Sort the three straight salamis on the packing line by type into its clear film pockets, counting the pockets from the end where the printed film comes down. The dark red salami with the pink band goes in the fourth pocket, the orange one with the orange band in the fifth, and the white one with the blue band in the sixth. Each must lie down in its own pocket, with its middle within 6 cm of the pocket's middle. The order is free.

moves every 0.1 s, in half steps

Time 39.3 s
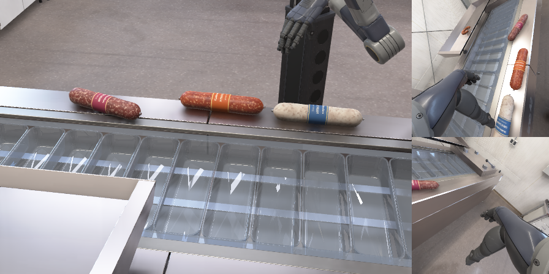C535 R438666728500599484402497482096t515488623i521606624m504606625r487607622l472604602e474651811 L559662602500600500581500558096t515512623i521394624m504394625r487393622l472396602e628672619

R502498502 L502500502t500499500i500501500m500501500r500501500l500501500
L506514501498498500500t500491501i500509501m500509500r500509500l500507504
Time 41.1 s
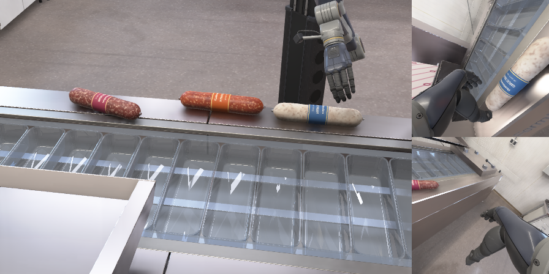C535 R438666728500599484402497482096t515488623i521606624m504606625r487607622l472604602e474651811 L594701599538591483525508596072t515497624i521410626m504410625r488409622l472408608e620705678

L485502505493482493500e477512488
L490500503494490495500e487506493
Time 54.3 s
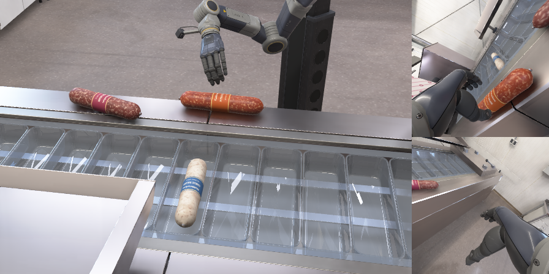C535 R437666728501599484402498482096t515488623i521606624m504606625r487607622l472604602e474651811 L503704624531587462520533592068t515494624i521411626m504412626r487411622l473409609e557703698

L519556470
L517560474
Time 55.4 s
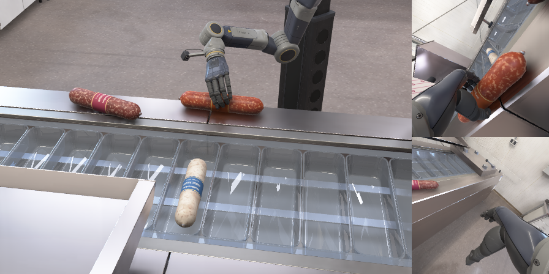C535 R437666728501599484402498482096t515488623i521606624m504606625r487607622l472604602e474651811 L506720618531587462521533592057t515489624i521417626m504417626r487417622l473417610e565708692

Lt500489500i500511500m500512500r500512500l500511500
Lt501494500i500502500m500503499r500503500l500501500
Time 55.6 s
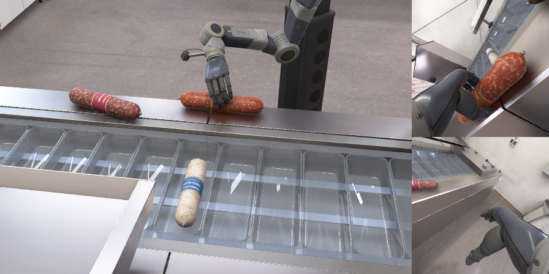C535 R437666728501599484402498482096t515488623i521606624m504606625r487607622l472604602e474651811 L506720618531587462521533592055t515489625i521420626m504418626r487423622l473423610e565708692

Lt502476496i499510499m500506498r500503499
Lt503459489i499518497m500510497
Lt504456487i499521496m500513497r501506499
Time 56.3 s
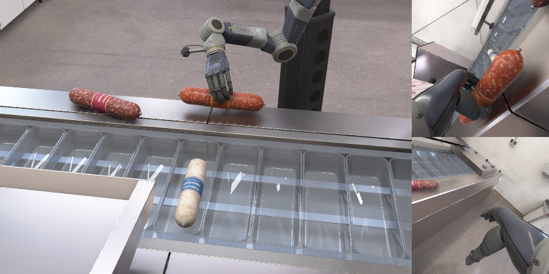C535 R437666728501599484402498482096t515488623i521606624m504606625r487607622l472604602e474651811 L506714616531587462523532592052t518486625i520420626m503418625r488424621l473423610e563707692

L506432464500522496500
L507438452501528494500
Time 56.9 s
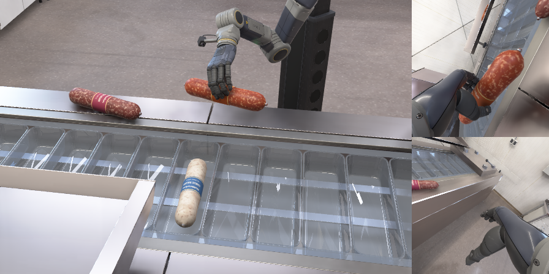C535 R437666728501599484402498482096t515488623i521606624m504606625r487607622l472604602e474651811 L508700597523586454556527578052t517486625i520420626m503418626r488424621l473424610e556706688

L511478431501534492500
L511482427501534494500
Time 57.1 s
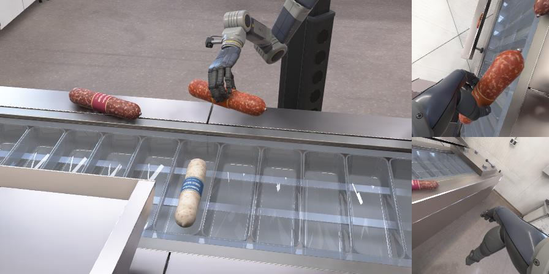C535 R437666728501599484402498482096t515488623i521606624m504606625r487607622l472604602e475651811 L509698589520585452566524571052t517486625i520420626m503418626r488424621l473424610e552705685

L509488427501534494500
L509494427501534494500t498456485i500525495
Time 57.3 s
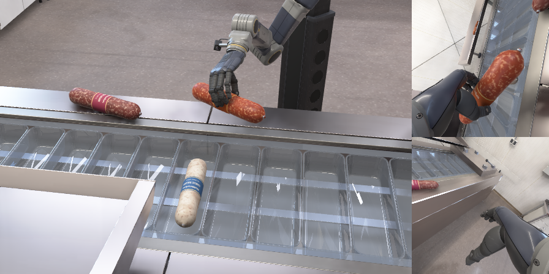C535 R437666728501599484402498482096t515488623i521606624m504606625r487607622l472604602e475651811 L509698580516585450576522562052t517486625i520420626m503418626r488424621l473424610e548703679

L510496425501536494500
L510498425501536494500e467478432
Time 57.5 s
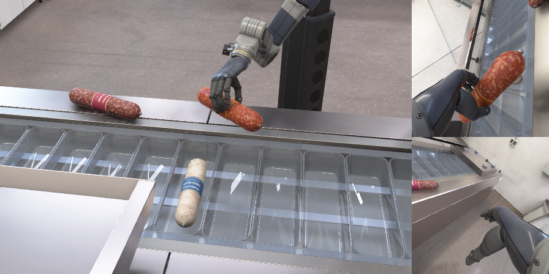C535 R437666728501599484402498482096t515488623i521606624m504606625r487607622l472604602e475651811 L510698571512585448584519551053t515486625i521420626m504418626r488423621l473424610e544702672

L509500427501534494500e469474429
L509504429501534494500e478474423
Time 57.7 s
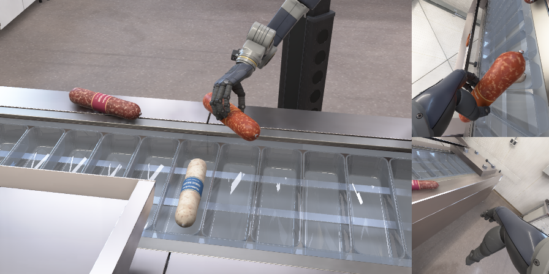C535 R437666728501599484402498482096t515488623i521606624m504606625r487607622l472604602e475651811 L511698563508585447590517540053t514486625i521420626m504418626r488423621l473424610e541699664

L509508429501534494500e486474418
L509512429501534494500e492470417
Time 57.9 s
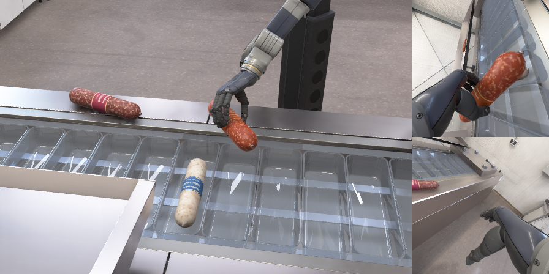C535 R437666728501599484402498482096t515488623i521606624m504606625r487607622l472604602e475651811 L512700554503585447595514528053t514486625i521420626m504418626r488423621l473424610e539696655

L509516429501536494500e498466415
L509522431501536494500e506464416
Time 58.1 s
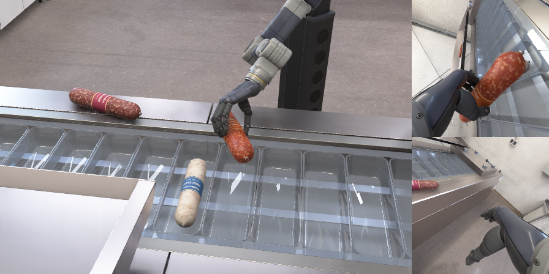C535 R437666728501599484402498482096t515488623i521606624m504606625r487607622l472604602e475651811 L512702546498585447598511515053t514486625i521420626m504418626r488423621l473424610e539692645

L509526435501534492500
L506534440501534492500
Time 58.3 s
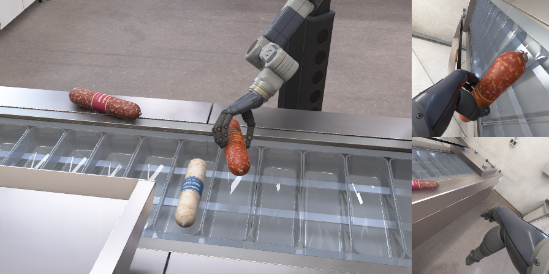C535 R437666728500599484402497482096t515488623i521606624m504606625r487607622l472604602e475651812 L513706538495585448600508502053t514486625i521420626m504418626r488423621l473424610e541688636

L505540446501532494500
L506536462500526496500
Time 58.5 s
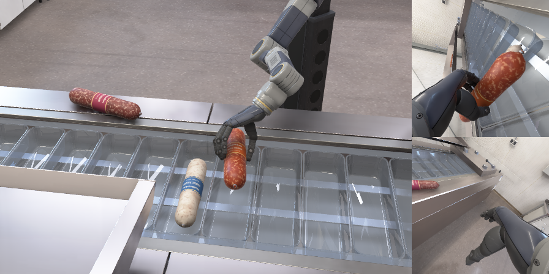C535 R438666728500599484402497482096t515488623i521606624m504606625r487607622l472604602e475651812 L513712532491586449599505491053t514486625i521420626m504418626r488422621l473424610e544684628

L504528480500520498500
L501514494500512498500
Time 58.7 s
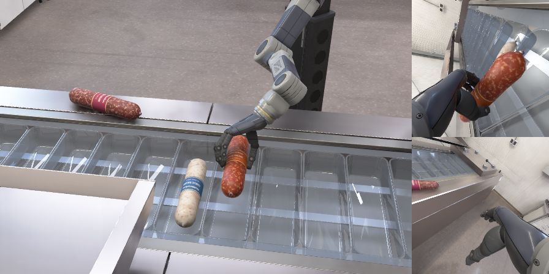C535 R438666728500599484402497482096t515488623i521606624m504606625r487607622l472604602e475651812 L514715530488586450599504484053t514486625i521420626m504418626r488422621l473424610e546682624

hold
hold
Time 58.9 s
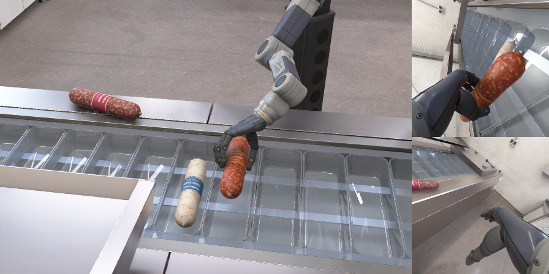C535 R438666728501599484402497482096t515488623i521606624m504606625r487607622l472604602e475651812 L513715530488586450599504483053t514486625i521420626m504418626r488422621l473424610e547682623

hold
hold
hold
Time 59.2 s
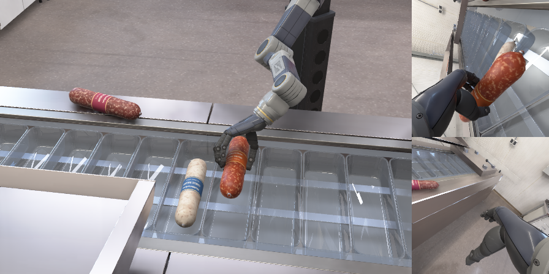C535 R438666728501599484402498482096t515488623i521606624m504606625r487607622l472604602e475651812 L513715530488586450599504483053t514486625i521420626m504418626r488422621l473424610e547682623

L502494504t502456485i499524495m501516496r500505500
L500492504
hold
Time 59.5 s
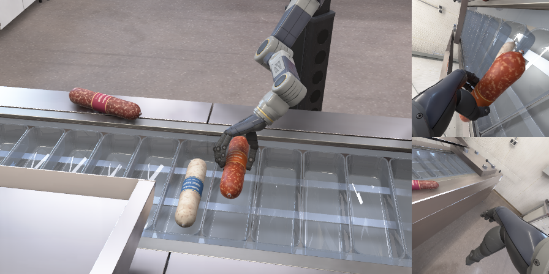C535 R438666728501599484402498482096t515488623i521606624m504606625r487607622l472604602e475651812 L513715531488586450599504483053t514486625i521420626m504418626r488422622l473424610e547682623

hold
hold
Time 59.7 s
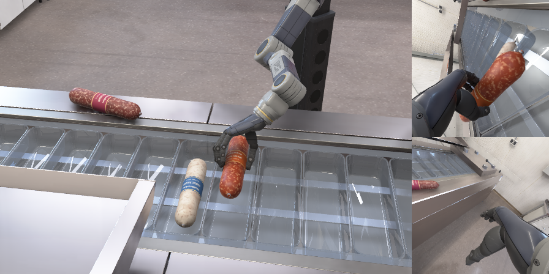C535 R438666728501599484402498482096t515488623i521606624m504606625r487607622l472604602e475651812 L513715531488586450599504483053t514486625i521420626m504418626r488422622l473424610e547682623

L504516504496500502500
L506538505494500501500
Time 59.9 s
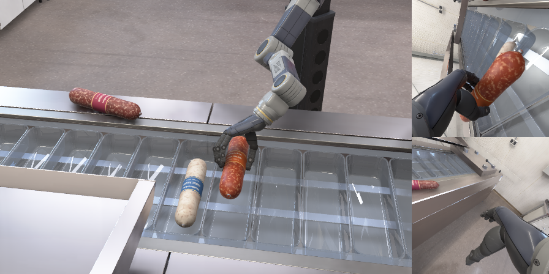C535 R438666728500599484402498482096t515488623i521606624m504606625r487607622l472604602e475651812 L513716531488585449599504483053t514486625i521420626m504418626r488422622l473424610e547683624

L505546507494500501500
L506542505492500501500
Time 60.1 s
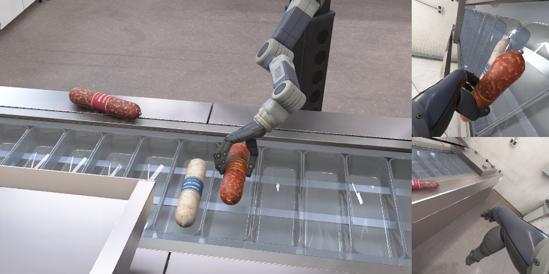C535 R438666728501599484402498482096t515488623i521606624m504606625r487607622l472604602e475651812 L514722531487584447599504483053t514486625i521420626m504418626r488422622l473424610e548685625

L504544504492500501500
L502544504494500501500
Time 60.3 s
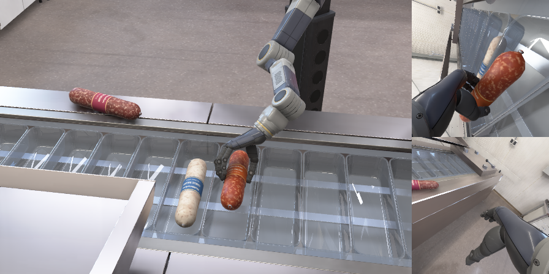C535 R438666728501599484402498482096t515488623i521606624m504606625r487607622l472604602e475651812 L514728531487582445598504483053t514486625i521420626m504418626r488422622l473424610e549688627

L502542504496500502500e501508506
L502538504
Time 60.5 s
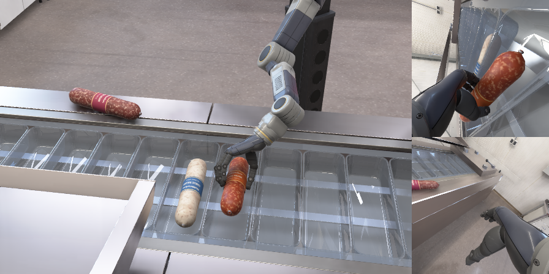C535 R438666728501599484402498482096t515488623i521606624m504606625r487607622l472604602e475651812 L514733531487581443598504483053t514486625i521420626m504418626r488422622l473424610e549689628

L502530504
L504518502
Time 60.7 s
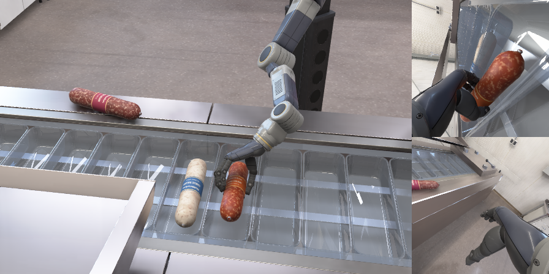C535 R438666728501599484402498482096t515488623i521606624m504606625r487607622l472604602e475651811 L514737531487581443598504483052t514486625i521420626m504418626r487422622l473424610e550689628

L502506502
hold
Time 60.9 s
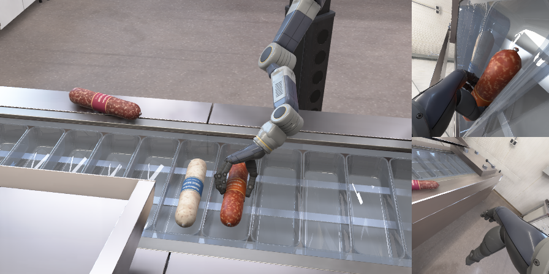C535 R438666728500599484402498482096t515488623i521606624m504606625r487607622l472604602e475651811 L514739531487581443598504483052t514486625i521420626m504418626r487423622l473424610e550689628

hold
hold
L502496502t500477495i500513498m501508498r500503500
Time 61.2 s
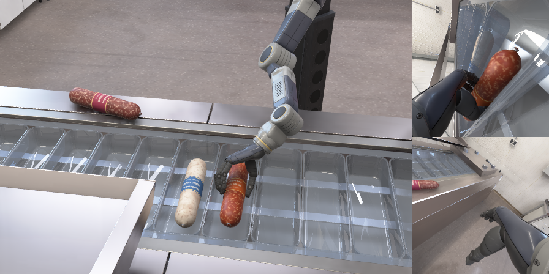C535 R438666728501599484402498482096t515488623i521606624m504606625r487607622l472604602e475651811 L514739531487581444598504483052t514486625i521420626m504418626r487423622l473424610e550689628

Lt501500500i500501500m500501500r500501500
L502492502t500501500i500498500m500498500r500498500l500498500
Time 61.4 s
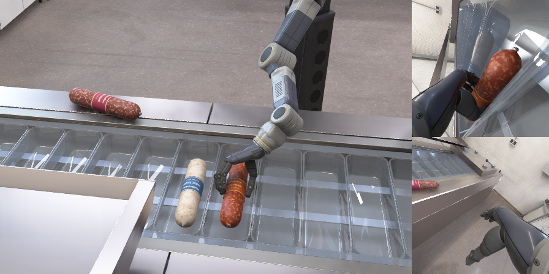C535 R438666728501599484402498482096t515488623i521606624m504606625r487607622l472604602e475651811 L514739531487581443598504483053t515487625i522419626m505418626r487423622l473423610e550689628

Lt500502500i499497500m500497500r500496500l500497500
L502494504t499503500i500496500m500495500r500495500l500495500
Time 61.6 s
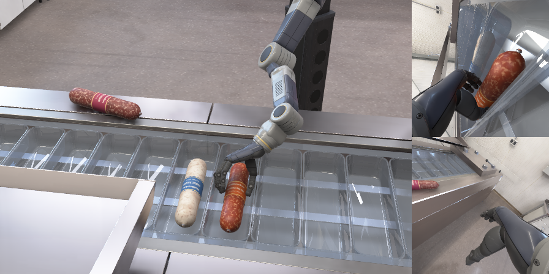C535 R438666728500599484402497482096t515488623i521606624m504606625r487607622l472604602e475651811 L514738531487581443598504483057t515488625i521417626m504416626r487420622l472421610e550689628

L502490502t500510499i500493500m500493500r500493500l500492500
L502476502t500508499i500497500m500493500l500492500
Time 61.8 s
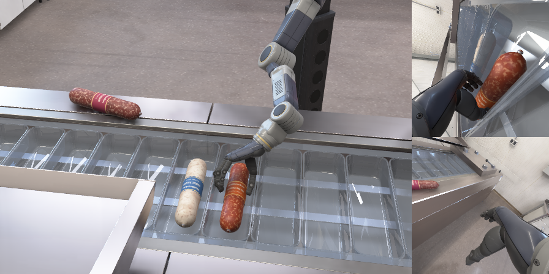C535 R438666728501599484402497482096t515488623i521606624m504606625r487607622l472604602e475651811 L513736531487581443598504483062t515490625i522413626m504415626r487416622l472415610e550689628

L502458500i500500499m499493499
L504436500m499493499
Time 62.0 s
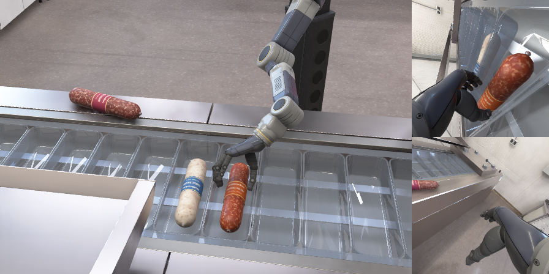C535 R437666728501599484402498482096t515488623i521606624m504606625r487607622l472604602e475651811 L514731531487581443598504483068t515495624i521414625m504409625r487415622l472412610e549689628

L502420504502498500500t500499500i499499500m500501500
L486414517508494503500t501488500i499502500m500505500
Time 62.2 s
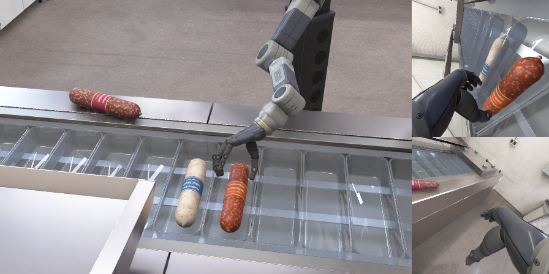C535 R438666728500599484402497482096t515488623i521606624m504606625r487607622l472604602e475651811 L513721532487582444599505485068t515494624i521413625m504410625r487414622l472412610e548688628

L469416531513488507500t500497500i500501500m500503500e464482515
L451426543517482510500t500497500i500503500m500501500e457484526
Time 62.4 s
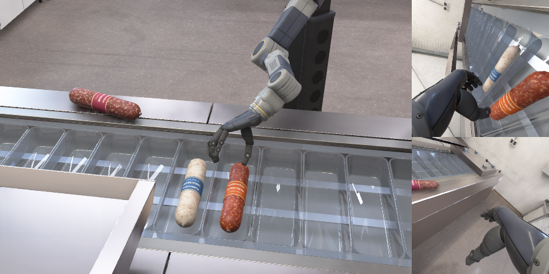C535 R438666728500599484402497482096t515488623i521606624m504606625r487607622l472604602e475651811 L509712536487584448599509490061t515489624i521415625m504412625r487414622l472412610e544686630

L442438553521480512500t500504500i500499500m500503500e458488534
L438450558523478512500i500499500m500503500e460492538
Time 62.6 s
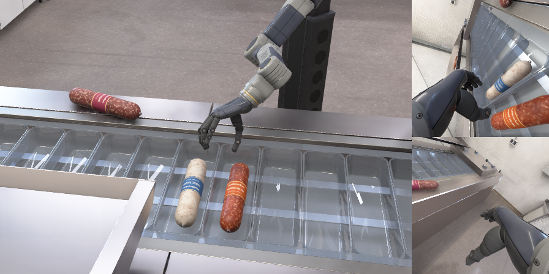C535 R437666728501599484402498482096t515488623i521606624m504606625r487607622l472604602e475651811 L502706542487588454599514499061t515490624i521415625m504414625r487414622l472412610e540685633

L436458562521478512500i500499500e461494544
L433466564521478512500
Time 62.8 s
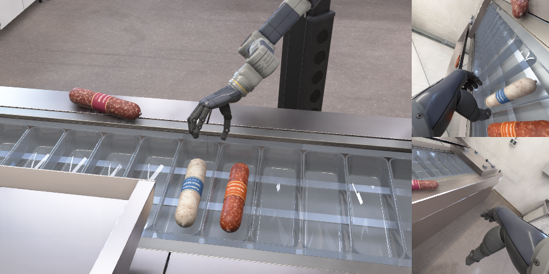C535 R437666728501599484402498482096t515488623i521606624m504606625r487607622l472604602e475651811 L494702549487591460598518509062t515492624i521415625m504415625r487414622l472412610e535685639

L433470564523478512500
L431474563523478514500
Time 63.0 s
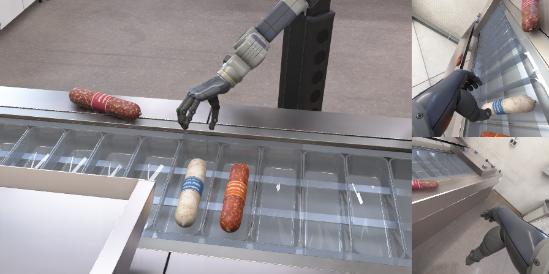C535 R437666728501599484402498482096t515488623i521606624m504606625r487607622l472604602e475651811 L486699557485593467596522519062t515492624i521415625m504415625r487414622l472412610e532684644

L431478565521478514500e471492551
L431484565521478512500e471490553
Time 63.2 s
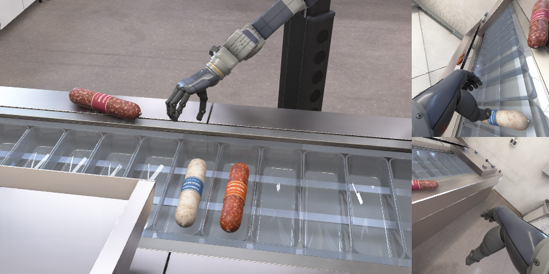C535 R437666728501599484402498482096t515488623i521606624m504606625r487607622l472604602e475651811 L478697564483595473592525529062t515492624i521415625m504415625r487414622l472412610e529683650

L429486565521478512500e475488550
L429488565521480512500e479488550
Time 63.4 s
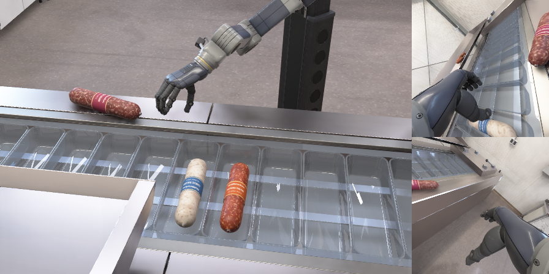C535 R437666728501599484402498482096t515488623i521606624m504606625r487607622l472604602e475651811 L470696572481596480588526539062t515492624i521415625m504415625r487414622l472412610e526682656

L431490565523480512500
L431494565523478514500
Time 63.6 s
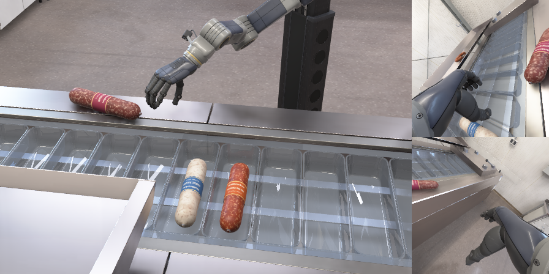C535 R437666728501599484402498482096t515488623i521606624m504606625r487607622l472604602e475651811 L462695580477596487584526548062t515492624i521415625m504415625r487414622l472412610e524681661

L429496565521478514500
L429498565521478512500
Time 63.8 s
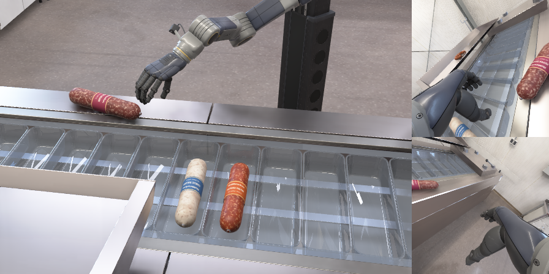C535 R437666728501599484402498482096t515488623i521606624m504606625r487607622l472604602e475651811 L453695587473596492578526557062t515492624i521415625m504415625r487414622l472412610e523680667

L431500565521478512500e485480545
L431502565521478514500e486478543
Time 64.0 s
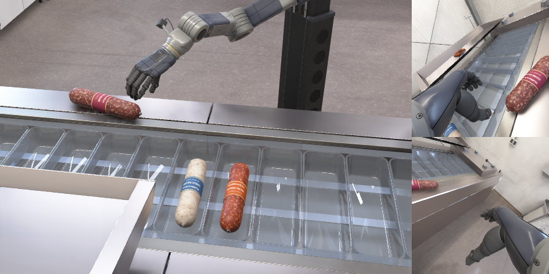C535 R437666728501599484402498482096t515488623i521606624m504606625r487607622l472604602e475651811 L445695595469595498571524566062t515492624i521415625m504415625r487414622l472412610e521678672

L429504565521478514500
L429506563523478512500
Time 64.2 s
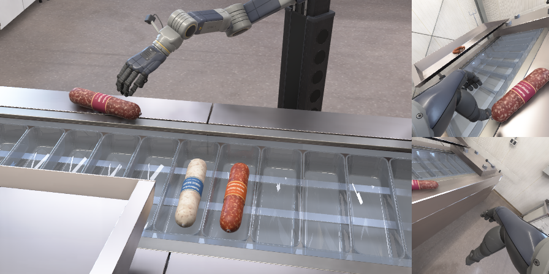C535 R437666728501599484402498482096t515488623i521606624m504606625r487607622l472604602e475651811 L437696603465594503564522573062t515492624i521415625m504415625r487414622l472412610e520676676

L432508562523478512500
L434512560521478514500
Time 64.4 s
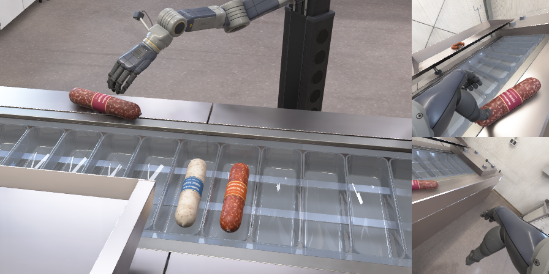C535 R437666728501599484402498482096t515488623i521606624m504606625r487607622l472604602e474651811 L429697610460591508557518580062t515492624i521415625m504415625r487414622l472412610e519674679

L440514554519478514500
L455512544517484510500
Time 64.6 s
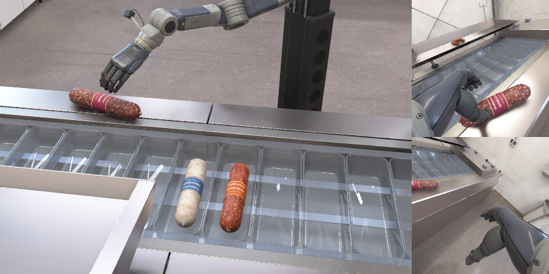C535 R437666728501599484402498482096t515488623i521606624m504606625r487607622l472604602e474651811 L422699616455589511550515586062t515492624i521415625m504415625r487414622l472412610e519672681

L471508527511488507500
L487504513506494505500
